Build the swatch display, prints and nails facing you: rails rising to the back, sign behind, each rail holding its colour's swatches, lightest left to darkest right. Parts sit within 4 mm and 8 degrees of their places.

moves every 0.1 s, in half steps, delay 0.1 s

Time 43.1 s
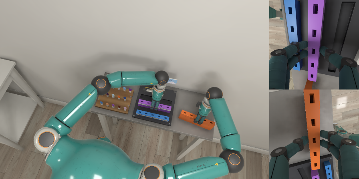C563 R594781351495599487463486408022t500480645i512518647m488519647e602723285 L535787372495598482525519595024t500521646i512480646m488480647e464721368

R499496498t500508497i500493497m500494497 L498470501502542476500i500499500m500499500
R493474490502502499500t500512496i500491497m500492497 L492458503500560467500
R485452484502510499500 L482460506502570463500t500495500i500504500m500504500
R467452480500536497500m500492498e500470480 L462468517512572463500t500494500i500505500m500505500
R450466481501566494500 L444478526518570464500m500505500
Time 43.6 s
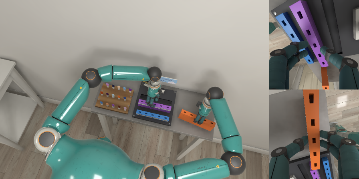C563 R593776349495599488460487409020t500481645i512517646m488517646e602721282 L534779372510598482563508577025t500522646i512479646m488479647e453717375

R438476482502582493500i500491497 L430486531519570463500t500498499i500501500m500501500e379498546
R435482482502584493500 L426492535521570461500t500494498i500504499m500504499
R432482484502586493500 L421494535522572463500t500498500i500501500m500501500
R433482486502588493500 L422492537523572462500t500495499i500504499m500504499
R435484494502586493500 L422494537523572462500t500502501i500501501m500500501
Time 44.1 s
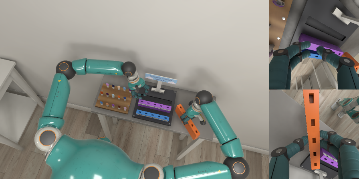C563 R577769345495600494410493456020t500481645i512517646m488517646e602716277 L517775381534593486593470521012t500514645i512484646m488485646e422719386

R437482503501586494500 L422494537523572462500
R438482515502586496500e491490537 L422494537532566463500
R443484524502586496500e490488543 L422496537542560463500
R446484534504586499500e486490551 L421494535548560461500
R447484543504588502500 L422494537548560461500
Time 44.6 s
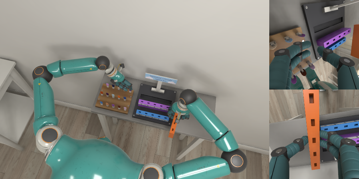C563 R559765348499600500408499540020t500481645i512517646m488517646e600714284 L494772392557581484565444448014t500516645i512485647m488484647e391728384

R450484553505586504500 L424498536546558462500
R452482562505584504500 L428496535546556462500
R455484570505584504500 L432498533546554465500
R455484575507584502500e462488572 L440502531544550466500
R457488576507586502500e459484567 L462512519546546465500e469536476
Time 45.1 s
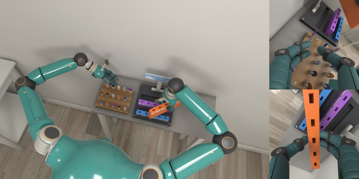C563 R547761362498600506457494590020t500481645i512517646m488517646e594712301 L477771400573566483515460410014t500516645i512485647m488484647e368737374

R459492572507584502500 L480522507552542462500
R469508562506566501500 L494524502555538463500
R479528549504544502500 L497530500548532468500
R491542537503524500500 L500518500531520481500
R499552528 L502506499512508493500
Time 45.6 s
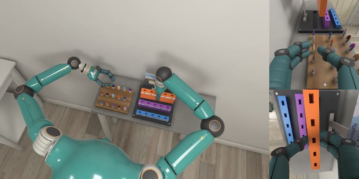C563 R538763381502599510522489597020t500481645i512517646m488517646e584711317 L471777403585548480473509404014t500516645i512485647m488484647e362750368

R501556522
R504550515
R502530509 L500500500
hold
R500498500501500502500
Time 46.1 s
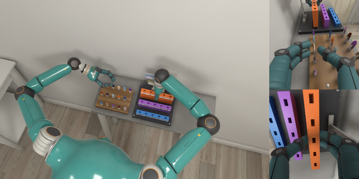C563 R538775385503599510523489597020t500481645i512517646m488517646e582718320 L471777403585548480471512405014t500516645i512485647m488484647e362751368

hold
R500500500500500500500
R500502503499500498500
R502506506498502497500
R501506504
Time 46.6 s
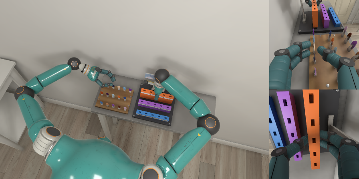C563 R538775386503599510523489597020t500481645i512517646m488517646e582718321 L471777403585548480471512405014t500516645i512485647m488484647e362751368

R500506503
R500508500
R500510500
R500508500
hold
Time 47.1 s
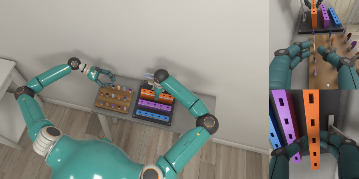C563 R538778386504599510524490597020t500481645i512517646m488517646e582719322 L471777403585548480471512405014t500516645i512485647m488484647e362751368

hold
hold
R499502498 L498524501
R500506500t500509497i500494498m500494498 L498548504
R500506500t500503499i500498499m500498499 L498560501
R500502500t500499500i500501500m500501500 L498552501
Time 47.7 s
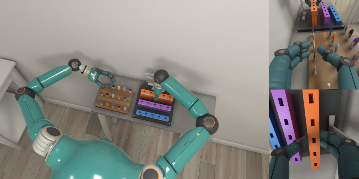C563 R538779386504599510524490597020t500481645i512517646m488517646e582720322 L471782403585548480471511405014t500516645i512485647m488484647e363754368

Rt500498500i500502500m500502500 L500530500
R502498499t500499500i500500499m500501500 L500510500
R506480495t500499500i500501500m500501500e502482493
R516460488t500494500i500507500m500507500
R538458468497500500500t500490500i500511500m500511500
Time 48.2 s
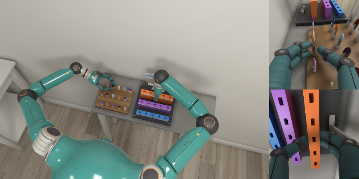C563 R539778386504599510524490597024t500479645i512519646m488520647e582719321 L471789403585548480471512405014t500516645i512485647m488484647e363758367

R564468448496500501500
R578472437494500502500
R581470435
R580468436497500502500
R577470436496500501500e533482419
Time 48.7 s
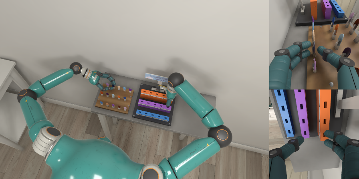C563 R555768373503600507524492597044t500469645i512530646m488530647e592714305 L471789403585548480471512405014t500516645i512485647m488484647e363758367

R570474443496500501500e523484429
R562478452496500501500e518490438
R556480454494500502500e513490445
R556480454 Le500494503
R557478456496500501500
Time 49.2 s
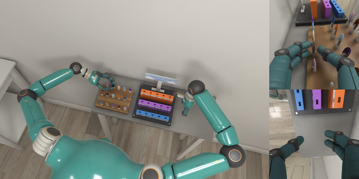C563 R573761358501600503524496597045t500469645i512530646m488531647e599711286 L471789403585548480471511405014t500516645i512485647m488484647e363758367

R557478456496500501500
R549482459496500501500
R540484467
R524492482
hold
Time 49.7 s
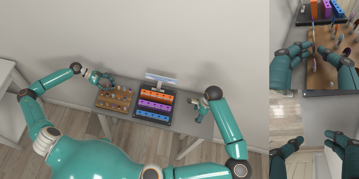C563 R587756347500600501524499597045t500469645i512530646m488531647e601709274 L471789403585548480471512405014t500516645i512485647m488484647e363757367

hold
R498500501
Lt500496500i500505500m500505500
L500502500t500495500i500506500m500506500
L501504502t500495500i500506499m500506499
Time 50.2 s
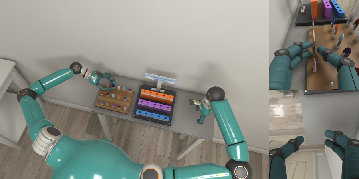C563 R588756346501600500524500597045t500469645i512530646m488531647e601709273 L471789403585548480471512405012t500515646i512486647m488485647e363757367

Lt500495500i500506499m500507499
L500502500t500495500i500506500m500506500
Lt500499500i500501500m500501500
L500496500t500496497i500503498m500502498
L500470500t500492496i500505497m500505497
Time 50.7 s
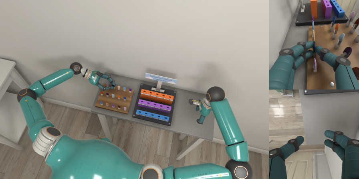C563 R588756346501600500524500597045t500469645i512530646m488531647e601709273 L471789403586548480471512405002t500511647i512492648m488491648e363757367

L502436499t500491496i500506497m500506497
L507412492
L518408484i500507497m500507497
L540432467
L563464451499502498500e519482518
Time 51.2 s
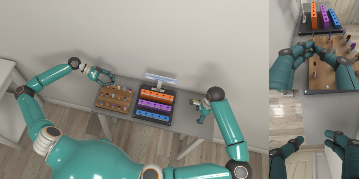C563 R588756346501600500524500597045t500469645i512530646m488531647e601709273 L473773402585548480471512405000t500509645i512492647m488491646e363750369

L578492440
L582504436
L586508434502500499500
L586508434
L583508434
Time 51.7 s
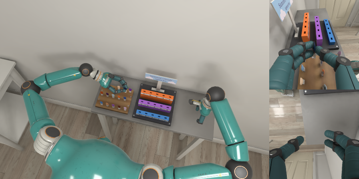C563 R588756346501600500524500597045t500469645i512530646m488531647e601709273 L493769386586547479470512405000t500509645i512492647m488492646e372748375

L584510432
L584508435502502499500e573496529
L586508434
L585510437
L585512440
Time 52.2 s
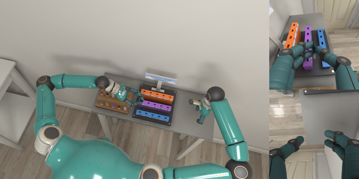C563 R588756346501600500524500597045t500469645i512530646m488531647e601709273 L515771368586546478469513406000t500509645i512492647m488492646e390748383

L583516451
L579520462
L575524473
L571526478
L563524484500500497500
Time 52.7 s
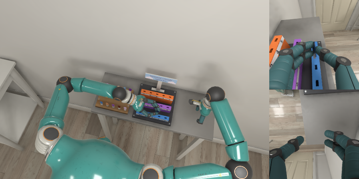C563 R588756346501600500524500597045t500469645i512530646m488531647e601709273 L537775355586546478469513406000t500509645i512492647m488492646e414754385

L553522487
L531514494
hold
hold
hold
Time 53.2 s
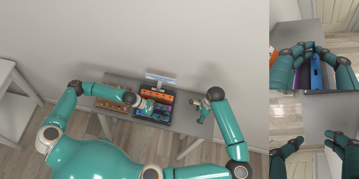C563 R588756346501600500524500597045t500469645i512530646m488531647e601709273 L549780353586545478469513406000t500509645i512492647m488492646e425758382

hold
L500502500498498501500
L500504500496498501500
L502508499
L501510502
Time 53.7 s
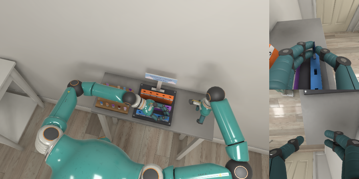C563 R588756346501600500524500597045t500469645i512530646m488531647e601709273 L549780353586545478470512405000t500509645i512492647m488492646e425759382

L500508500
L500504500
hold
hold
L500506500
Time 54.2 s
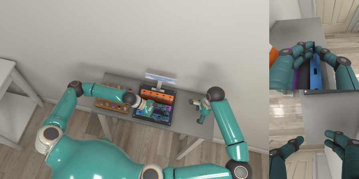C563 R588756346501600500524500597045t500469645i512530646m488531647e601709273 L549782353586545478470511405000t500509645i512492647m488492646e425760382

L500512500t500494497i500505498m500505498
L500512500t500498499i500502499m500502499
L500506500t500501500i500499500m500499500
Lt500502500i500498500m500498500
L496500501t500503500i500497500m500497500
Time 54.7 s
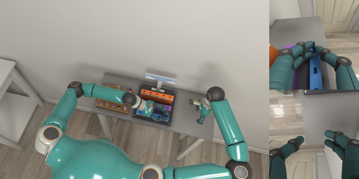C563 R588756346501600500524500597045t500469645i512530646m488531647e601709273 L549783353587545478470511405003t500511646i512491647m488491647e425761381

L475490507t500504500i500496500m500496500
L449478516t500504500i500495500m500496500
L428474528m500497500
L417478536501500502500m500498500
L415486543e409464507
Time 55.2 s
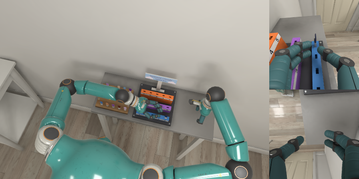C563 R588756346501600500524500597045t500469645i512530646m488531647e601709273 L537779357586545478470512405012t500516646i512486647m488486647e415758383

L415492548e409464500
L417494549498500501500
L417494549
L417496549
L417498549501500502500
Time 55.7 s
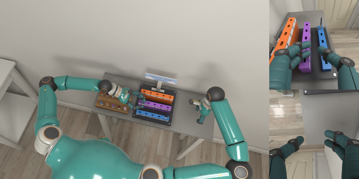C563 R588756346500600500524500597045t500469645i512530646m488531647e601709273 L514777370586546479470511405013t500516645i512485647m488485647e391751382

L420504547
L425514543
L437528533
L449538522
L461542512
